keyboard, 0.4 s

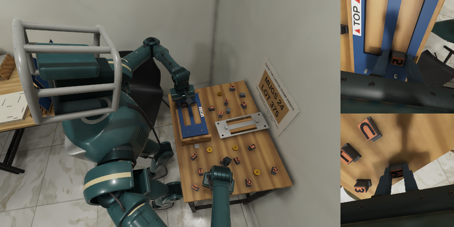R 80 834 144, 0 100 0, 96 0 -29, 23. L -35 773 543, 0 100 0, -99 0 -13, 34. Base. Camera 856, -12 84 54, 99 14 0

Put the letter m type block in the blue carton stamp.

R> a1 r51 w7 e4 x9 L> d1 r20 s1
